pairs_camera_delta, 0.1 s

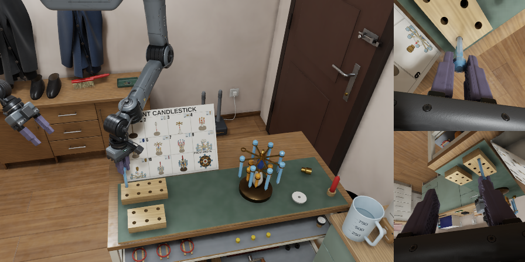R -556 18 1109, 57 75 35, 32 -59 74, 60. L -286 147 1198, -2 80 60, -59 47 -65, 19. Base. Camera 1016, 2 -78 -63

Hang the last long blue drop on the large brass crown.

R: position x=+0 y=+0 z=+0 | L: position x=+17 y=-14 z=-16 rotation rx=-1.3 ry=-0.6 rz=-1.4 grip=-9 | base forward=+0 left=+0 turn_left=+0.0
